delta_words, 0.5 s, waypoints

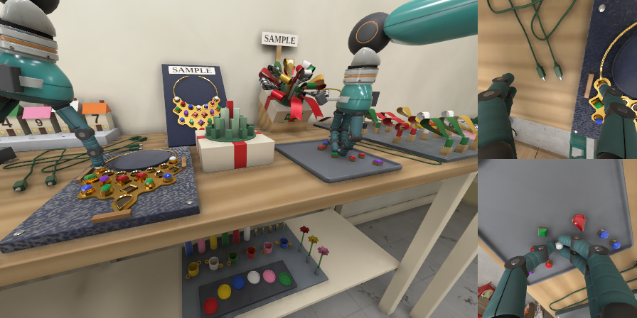R 259 138 404, 0 100 0, 12 0 99, 3, tips 0 -11 146, 12 10 147, -12 9 147. L -326 101 262, -23 97 -6, 93 24 29, 126, tips 0 76 145, 12 -74 147, -12 -74 147. Base. Head -16 23. Camera 1010, 0 38 92, 100 0 0

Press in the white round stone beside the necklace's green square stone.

R left 64 up 43 near 24 cw 7 close 3t500503499i500499499m500497499 L left 2 down 11 near 2 tipleft 1t500499501 B500500500
